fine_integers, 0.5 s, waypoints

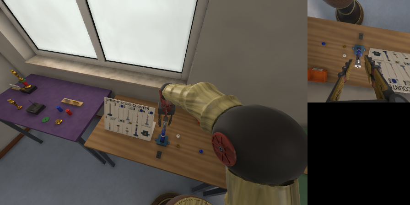R 438 372 304, 0 -1 -100, -42 91 -1, 40. Camera 44 235 991, 57 31 -76, 48 -88 0
43828,37164,30439,-6727,30666,-107,4039

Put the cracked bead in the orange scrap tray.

43771,37139,21810,-6731,30637,11,4039
